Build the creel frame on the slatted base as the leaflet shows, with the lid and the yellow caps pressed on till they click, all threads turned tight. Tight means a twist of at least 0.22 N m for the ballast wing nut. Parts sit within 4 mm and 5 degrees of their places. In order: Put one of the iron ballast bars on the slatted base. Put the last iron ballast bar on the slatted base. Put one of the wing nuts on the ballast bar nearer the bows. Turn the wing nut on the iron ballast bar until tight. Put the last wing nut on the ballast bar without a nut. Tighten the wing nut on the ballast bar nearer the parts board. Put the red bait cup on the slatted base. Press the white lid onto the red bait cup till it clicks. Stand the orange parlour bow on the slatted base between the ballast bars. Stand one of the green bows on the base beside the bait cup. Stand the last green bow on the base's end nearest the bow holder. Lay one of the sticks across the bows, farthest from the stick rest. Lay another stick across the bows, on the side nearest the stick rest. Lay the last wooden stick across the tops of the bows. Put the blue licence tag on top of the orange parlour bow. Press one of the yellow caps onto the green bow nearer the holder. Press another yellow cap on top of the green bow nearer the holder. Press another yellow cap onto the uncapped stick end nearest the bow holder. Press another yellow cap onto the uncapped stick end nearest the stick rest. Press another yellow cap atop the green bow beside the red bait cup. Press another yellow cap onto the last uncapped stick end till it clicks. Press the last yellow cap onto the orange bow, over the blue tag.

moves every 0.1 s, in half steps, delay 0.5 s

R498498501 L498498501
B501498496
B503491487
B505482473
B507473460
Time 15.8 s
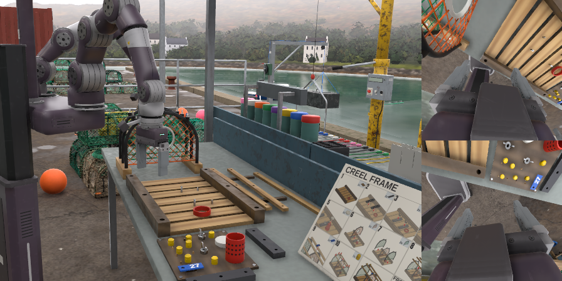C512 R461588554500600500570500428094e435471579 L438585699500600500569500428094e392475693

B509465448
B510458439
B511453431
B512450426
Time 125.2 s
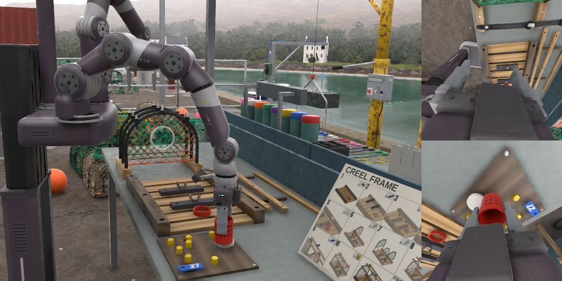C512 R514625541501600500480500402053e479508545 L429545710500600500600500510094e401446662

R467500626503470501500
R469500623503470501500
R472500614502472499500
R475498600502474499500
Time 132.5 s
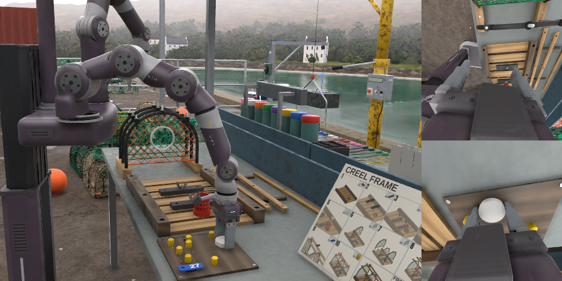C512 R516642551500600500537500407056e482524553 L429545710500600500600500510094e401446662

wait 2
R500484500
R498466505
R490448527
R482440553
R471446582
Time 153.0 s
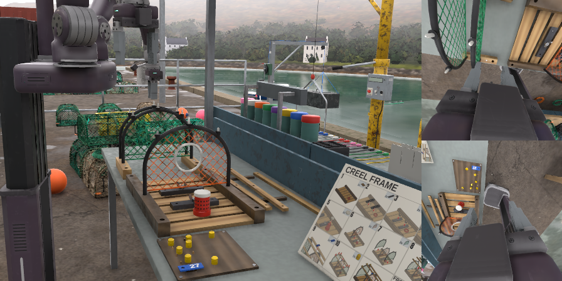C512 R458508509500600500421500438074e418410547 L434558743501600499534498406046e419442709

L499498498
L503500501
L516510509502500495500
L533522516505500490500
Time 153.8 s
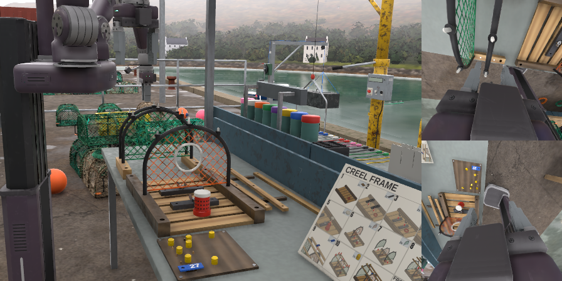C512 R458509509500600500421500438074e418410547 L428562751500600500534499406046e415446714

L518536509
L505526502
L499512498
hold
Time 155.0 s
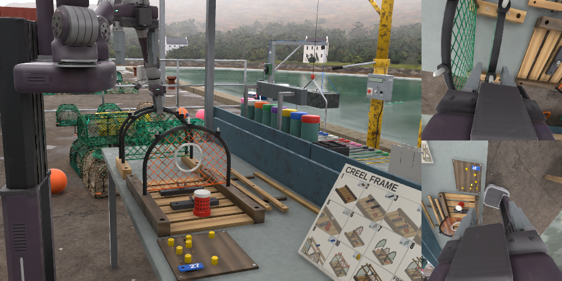C512 R458509509500600500421500438074e418410547 L441577758512599505534501406029e420461719

L497454499
L499438498
L500432494
L504428482
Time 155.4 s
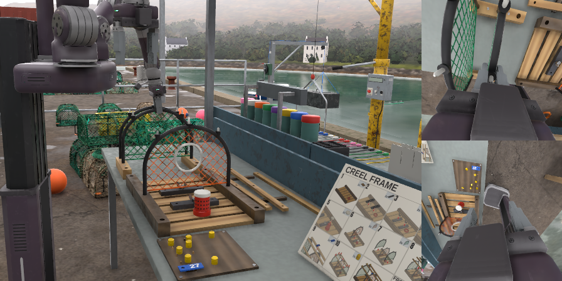C512 R458508509500600500421500438074e418410547 L441577758512599505534501406020e420461719

L511428464
L523428437
L533430412
L537430400
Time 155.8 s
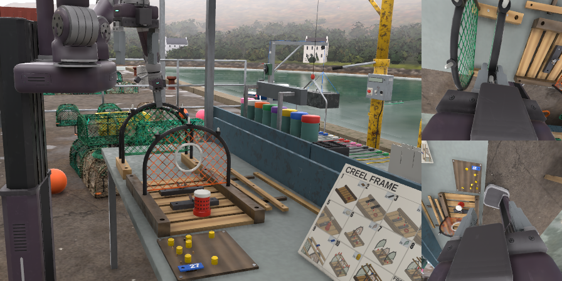C512 R458508509500600500421500438074e418410547 L441567758512599505534501406020e419455717

L537432398
L537432398
L535432399
L536432401
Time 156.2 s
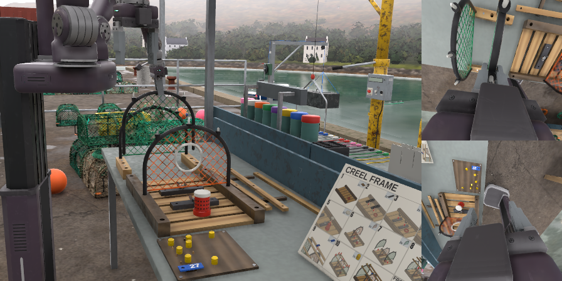C512 R458508509500600500421500438074e418410547 L445552749512599506534502406020e419442708

L536432401497500499500
L537430398
L537430400
L536432401
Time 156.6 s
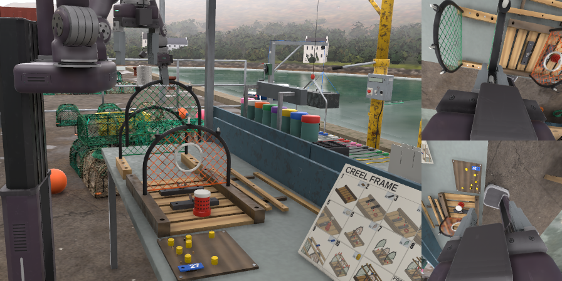C512 R458509509500600500421500438074e418410547 L453538727512599506534502406020e421427692

L536432401
L537436400
L539440398
L539448393497500499500
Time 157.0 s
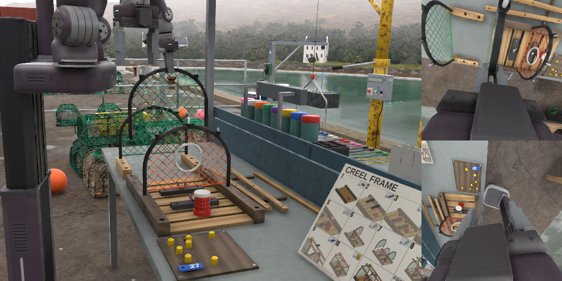C512 R458509509500600500421500438074e418410547 L460524707512599506535501406020e419416674

L542456390
L545468387
L545480387
L545490385497500499500
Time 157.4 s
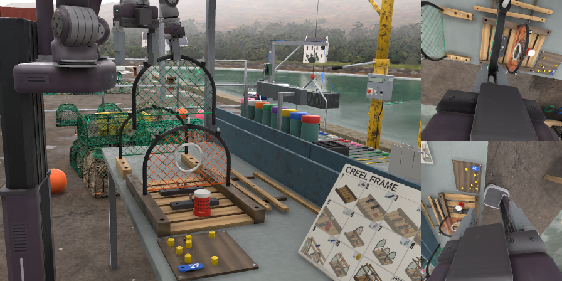C512 R458509508500600500421500438074e418410547 L468510685512599506535502406020e412410660

L544500383
L545516385
L544530388
L540548395497500499500
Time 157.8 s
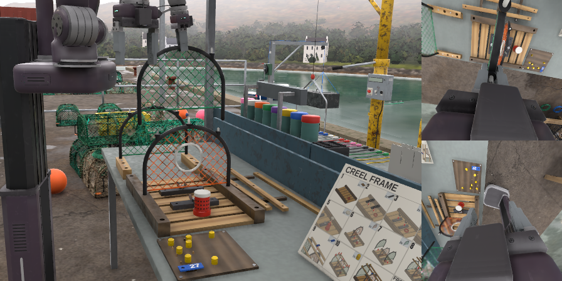C512 R458509508500600500421500438074e418410547 L477502662512599506535502406020e411409653

L536564403
L534580414
L531590424
L526596428
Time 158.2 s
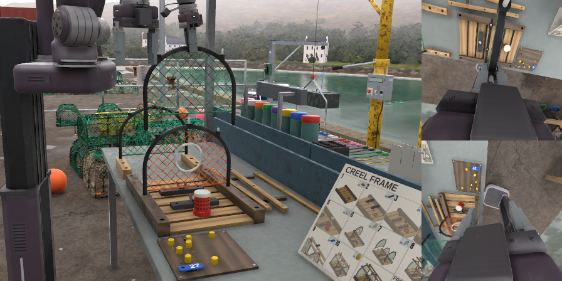C512 R458509508500600500421500438074e418410547 L487504638512599507535502406020e419411647

L524596430
L524598430
L525596432
L525594432
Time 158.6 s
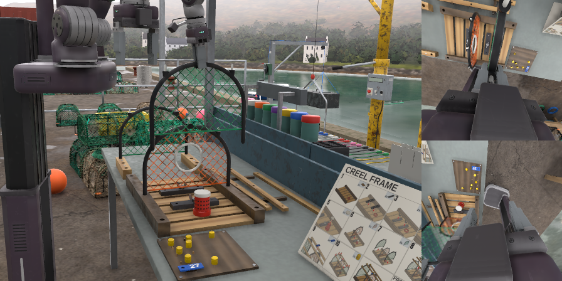C512 R459509508500600500421500438074e418410547 L495519618512599506536501407020e433419636

L523590437499498498500
L516578454
L508564474
L502542489498502501500
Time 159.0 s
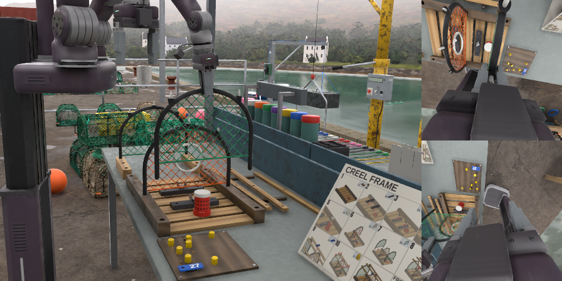C512 R459509508500600500421500438074e418410547 L500540603512599506536501407020e446433625

L499524496
L498508501
hold
hold
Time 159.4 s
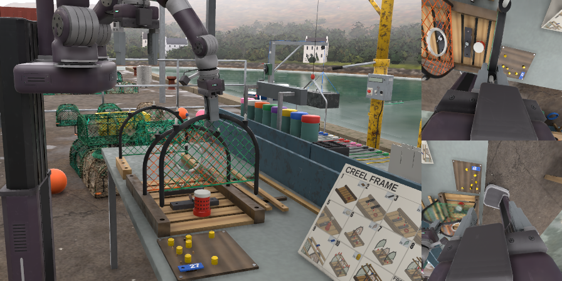C512 R459509508500600500421500438074e418410547 L505558591513599507537502407020e454451615

hold
hold
hold
L498496505
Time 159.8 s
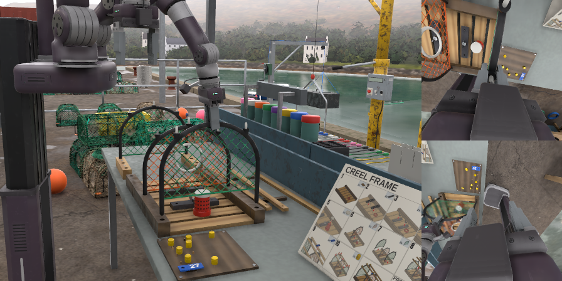C512 R459509508500600500421500438074e418410547 L505563591512599506536501407020e456456613

hold
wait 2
L496500501
L499502498
L501504496
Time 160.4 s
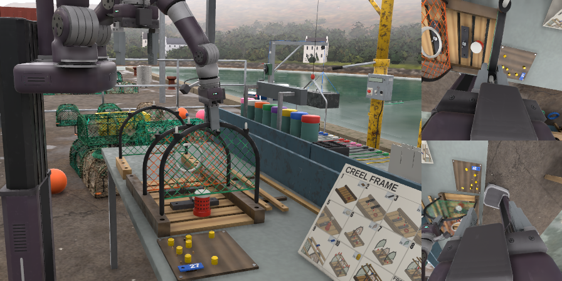C512 R459509508500600500421500438074e418410547 L505563591512599506536501407020e456456613

L502504493
L502506493499498498500
L501506496
L499506498
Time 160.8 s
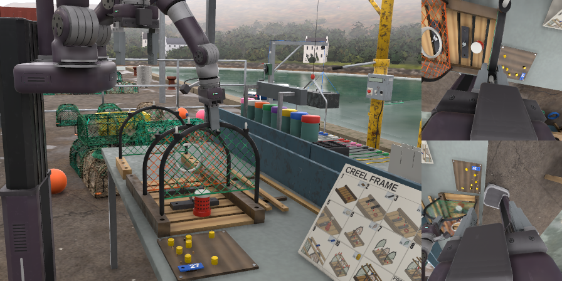C512 R459509508500600500421500438074e418410547 L505563591512599506536501407020e456456613

L498508501
L497508503
L497508503
L497508503500500500500
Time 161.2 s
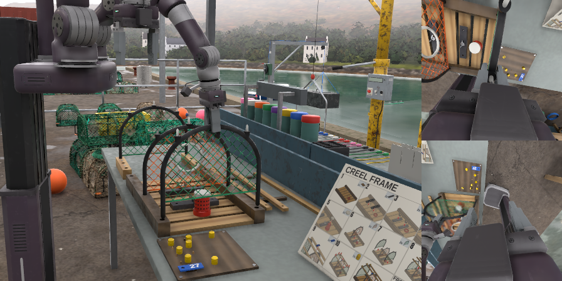C512 R459509508500600500421500438074e418410547 L506565589513599506537501407020e456458612

L497510503
L498510501
L498508501
L496508501
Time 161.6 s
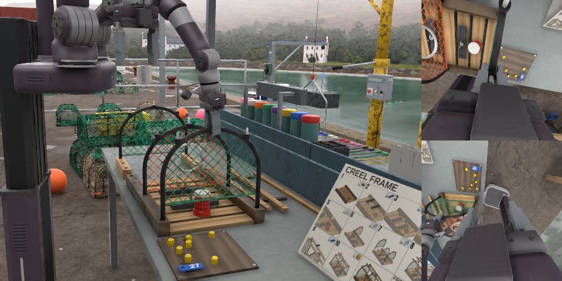C512 R459509508500600500421500438074e418410547 L506567589512599506537501407020e457460612

L497508503
L497508503
L499508503
L498508501
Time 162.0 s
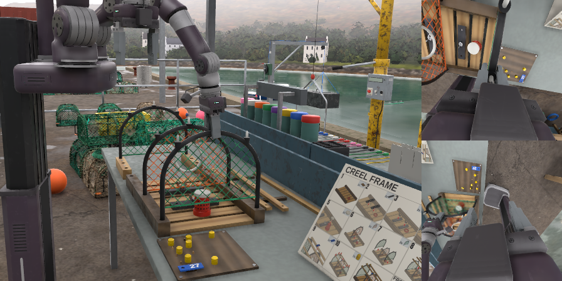C512 R459509508500600500421500438074e418410547 L506570589512599506537501407020e458462611

L498508501
L496508501
L496508501
L499508503
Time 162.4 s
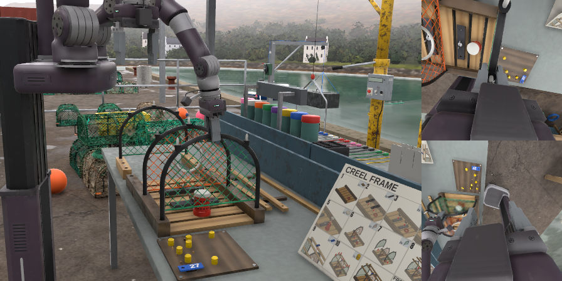C512 R459509508500600500421500438074e418410547 L506572589512599506537501407020e458464611

L499508503500500500526
hold
hold
hold
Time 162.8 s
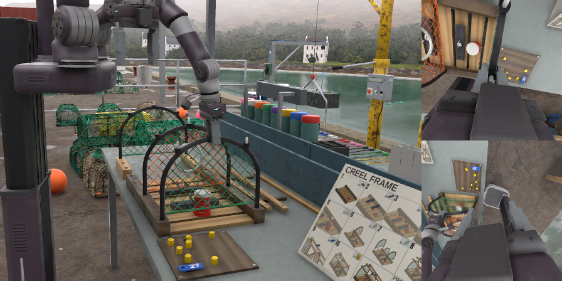C512 R459509508500600500421500438074e418410547 L506575589512599506537501407020e458466611

hold
hold
hold
hold
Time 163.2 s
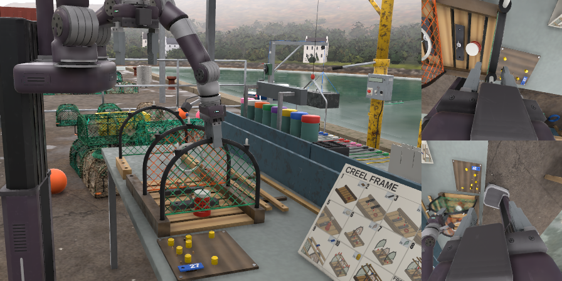C512 R458509508500600500421500438074e418410547 L506576589512599506537501407046e459468611

hold
hold
L496480501
L496460501
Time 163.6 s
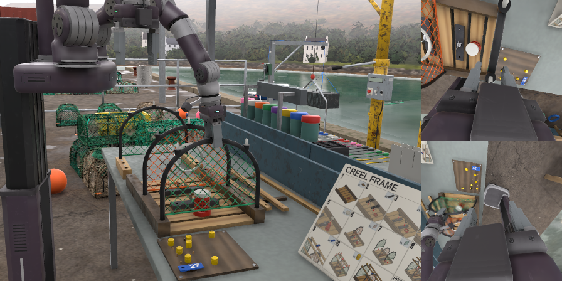C512 R459509508500600500421500438074e418410547 L506576589512599506537501407046e459468611

L498446501
L497438503
L494424508
L491410516
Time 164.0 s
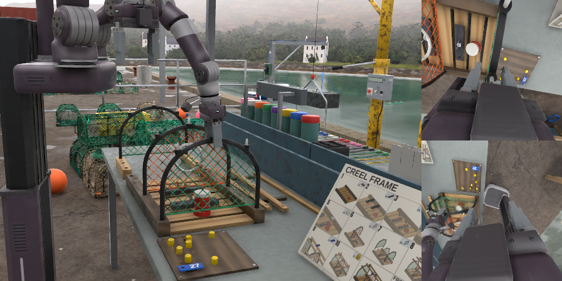C512 R459509508500600500421500438074e418410547 L506576589512599506537501407046e459468611

L485398531499500503500
L476398546
Re502502499 L464424572e471418546
L455456596501500504500
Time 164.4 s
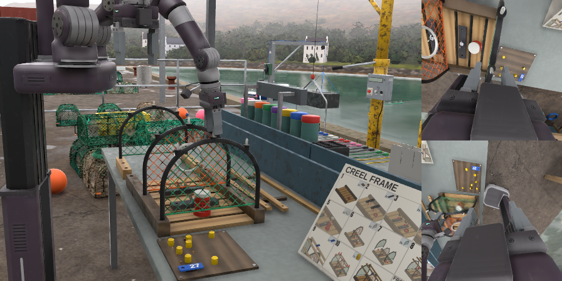C512 R458509508500600500421500438074e418410547 L506564589513599506537501407046e457459612

L449480609
L446494612499500504500
L446500612
L446500612
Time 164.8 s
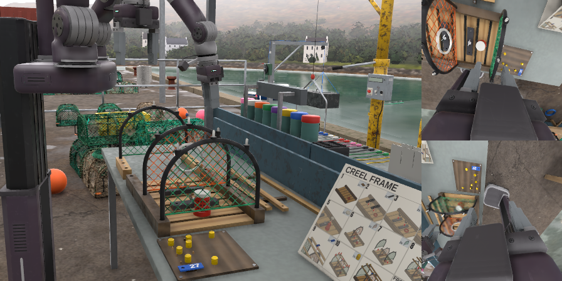C512 R459509508500600500421500438074e418410547 L503544596512599505537500407046e451443618

L444500613501502502500
L444500615501502504500
L444500615501500504500
L446500612
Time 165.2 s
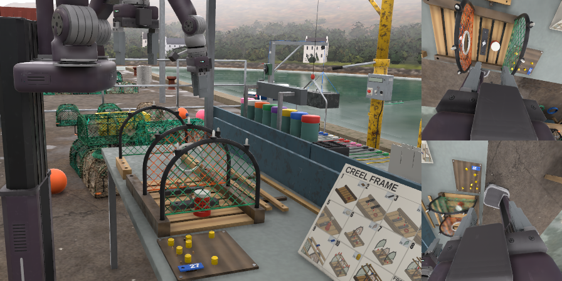C512 R458509508500600500421500438074e418410547 L492540619510599504536500407046e445430630

L444500613501500502500
L446500614501500504500
L444500615501500504500
L446500612
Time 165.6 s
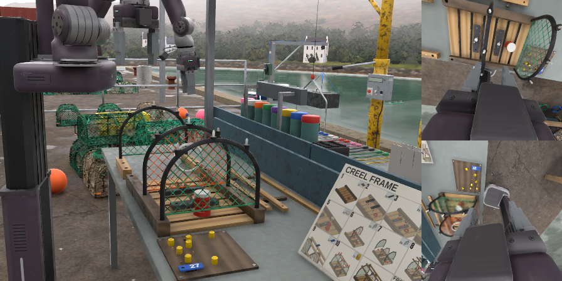C512 R458509508500600501421501438074e418410547 L481540642509600503535500406046e440424643

L444500613501500504500
L444500615
L444500615
L446500612501500504500
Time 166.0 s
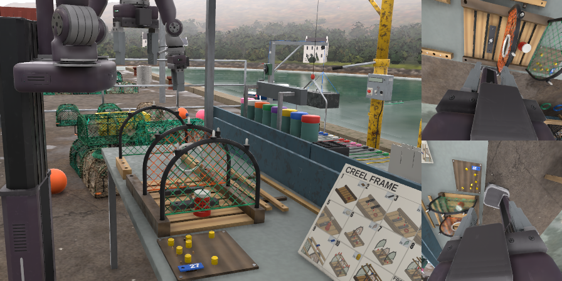C512 R458509508500600500421501438074e418410547 L470540666507600502535500406046e435421657

L444500615
L446500612
L446500612501502504500
L446500612
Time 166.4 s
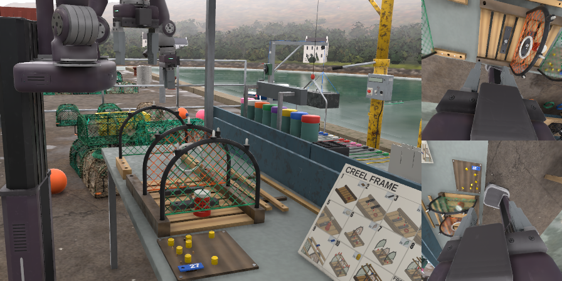C512 R458509509500600500421501438074e418410547 L459540689506600501535499406046e429420670

L444500613
L446500612503500503500
L446500612501500504500
L446500612501500504500
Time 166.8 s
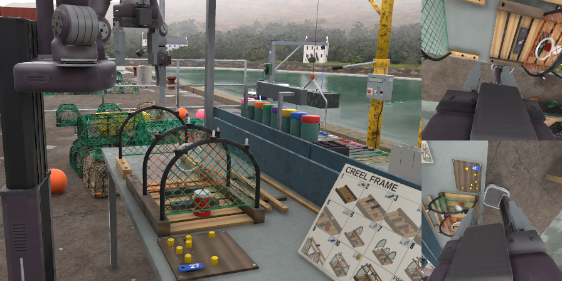C512 R458509509500600500421501438074e418410547 L448540713505600501535499406046e423422683

L445502610501500504500
L447508609
L450532600501500504500
L457558585
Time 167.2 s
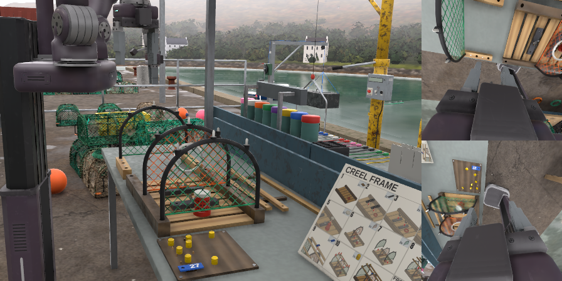C512 R458509509500600500421501438074e418410547 L437540736504600500534499406046e417427696

L468576562
L481576538
L490562520503500503500
L493544511
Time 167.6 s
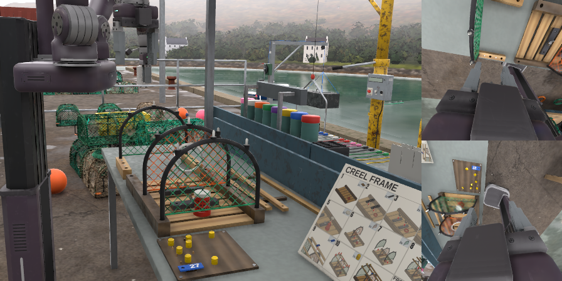C512 R458508509500600500421501438074e418410547 L426541759502600499534499406046e411436708

L495524504
hold
hold
hold
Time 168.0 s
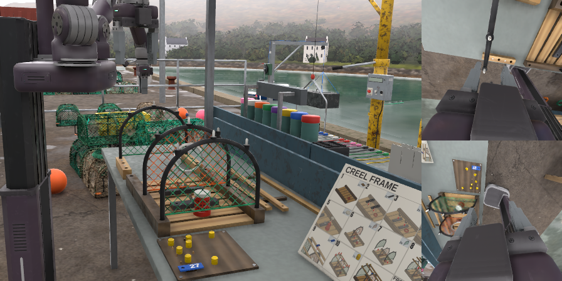C512 R458508509500600500421500438074e418410547 L421557771501600499534499406046e409451720

hold
hold
L502498495
hold
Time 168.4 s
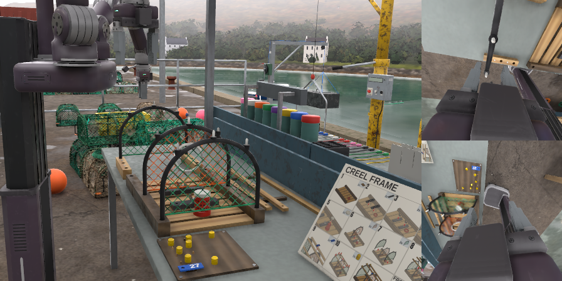C512 R458508509500600500421500438074e418410547 L420561772500600500534500406046e409457722

L501496496
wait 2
L515512506
L531524515
L543534521
